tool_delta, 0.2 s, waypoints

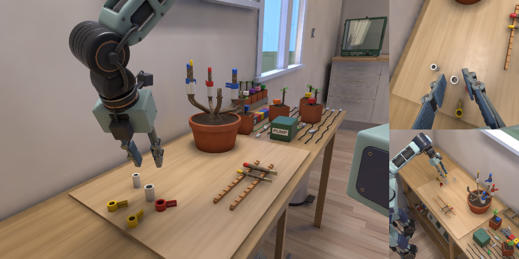R -120 247 515, 7 87 48, 99 -1 -13, 39. Camera 376, -1 33 94, 100 4 0

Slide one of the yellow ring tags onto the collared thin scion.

R411485500500500499500
